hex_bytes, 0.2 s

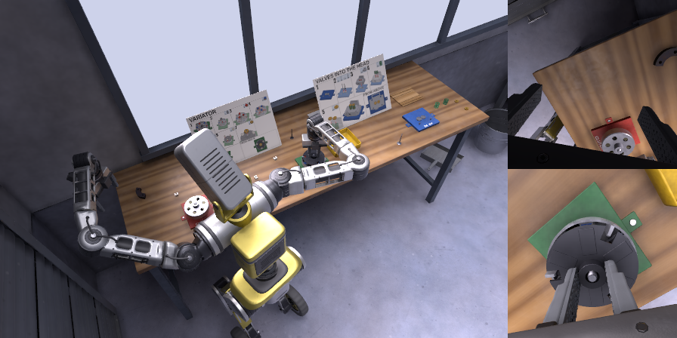R 169 1289 1139, 0 100 -1, 100 0 0, 29. L -670 1085 806, 0 100 0, 21 0 98, 110. Base. Camera 1371, -7 77 64, 100 9 0

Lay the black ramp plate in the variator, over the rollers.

7F97F9853800800800D2E800800800800800800000800800800
